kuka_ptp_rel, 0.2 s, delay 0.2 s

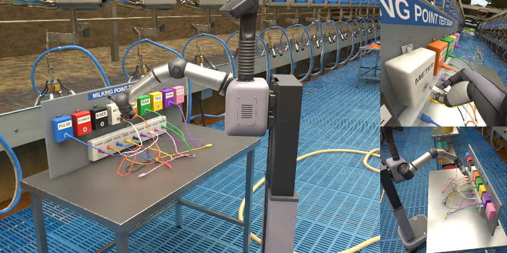R joints 114 0 0 60 121 65 -12, 636 -302 1002, 50 -33 -80, -54 -84 1, 3, tips 14 28 105, 13 51 105, 6 38 53, -9 37 47. Torso joints 820. Base. Camera 120 1473 1530, 10 -95 -30, -100 -10 0

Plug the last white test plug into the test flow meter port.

PTP_REL {A1 -0.99, A2 0.43, A3 0.21, A4 -1.95, A5 0.01, A6 0.47, A7 -1.40}
GRIP(0.0)
